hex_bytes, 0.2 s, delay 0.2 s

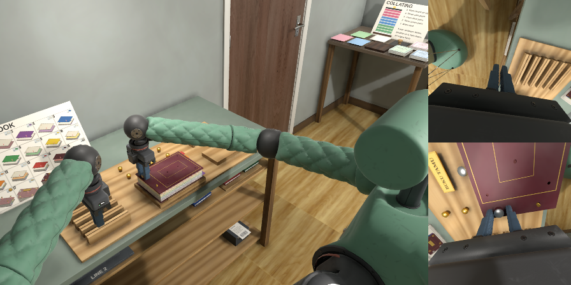R -271 840 1024, 0 100 0, 73 0 -69, 28. L -328 730 684, 0 100 1, -70 -1 72, 6. Base. Camera 1733, 0 56 83, 100 1 0

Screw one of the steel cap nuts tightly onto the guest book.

8078048008018002C5BEC800800800800800800EDB800800800
